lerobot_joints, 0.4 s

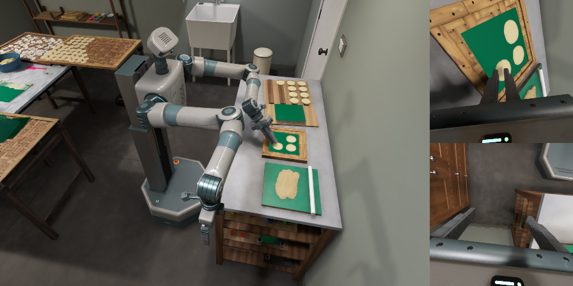R joints 104 4 88 90 76 91 86, 496 -637 1049, 0 0 -100, 0 100 0, 128. L joints 77 26 -88 113 37 -78 -15, 684 17 907, 64 -18 -74, 72 -20 67, 14. Torso joints 676. Base. Camera 637 -1054 1971, -19 66 -72, 96 26 -1
{"right_j1.pos": 104.0, "right_j2.pos": 3.5, "right_j3.pos": 87.9, "right_j4.pos": 90.1, "right_j5.pos": 76.0, "right_j6.pos": 91.1, "right_j7.pos": 86.0, "right_grip.pos": 100, "left_j1.pos": 77.1, "left_j2.pos": 26.0, "left_j3.pos": -88.2, "left_j4.pos": 112.6, "left_j5.pos": 37.4, "left_j6.pos": -78.0, "left_j7.pos": -15.1, "left_grip.pos": 11, "t1.pos": 675.8, "forward.pos": 0.0, "left.pos": 0.0, "turn_left.pos": 0.0}

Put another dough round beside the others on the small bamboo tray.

{"right_j1.pos": 104.1, "right_j2.pos": 3.5, "right_j3.pos": 87.9, "right_j4.pos": 90.2, "right_j5.pos": 76.0, "right_j6.pos": 91.1, "right_j7.pos": 85.9, "right_grip.pos": 100, "left_j1.pos": 79.0, "left_j2.pos": 28.7, "left_j3.pos": -86.7, "left_j4.pos": 116.9, "left_j5.pos": 40.0, "left_j6.pos": -80.5, "left_j7.pos": -14.8, "left_grip.pos": 11, "t1.pos": 675.9, "forward.pos": 0.0, "left.pos": 0.0, "turn_left.pos": 0.0}
